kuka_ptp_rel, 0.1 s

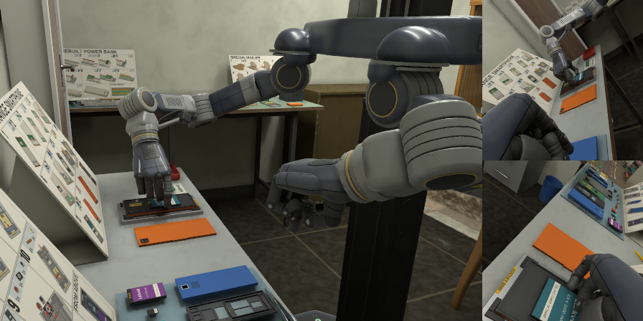R joints 35 67 -76 83 95 -78 -47, 466 -59 17, -9 0 -100, -1 100 0, 28, tips 17 18 107, 16 79 108, 6 44 69, -9 40 62, -21 39 56. L joints 97 71 -71 96 127 -90 -67, 356 332 134, 12 -32 -94, -32 88 -34, 0, tips 21 -44 81, 17 -48 125, 6 -44 75, -10 -40 66, -22 -39 60. Torso joints 467. Base. Camera 611 757 380, -36 -88 -30, -93 36 3

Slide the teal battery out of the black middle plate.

R: PTP_REL {A1 -0.03, A2 0.04, A3 0.01, A4 0.07, A5 0.00, A6 0.00, A7 0.11}
R: GRIP(13.8)
R: SET_middle({middle_x 0.0, middle_y 0.1, middle_z -1.8})
R: SET_ring({ring_x 0.1, ring_y -0.1, ring_z -1.7})
R: SET_little({little_x -0.3, little_y 0.0, little_z -1.0})
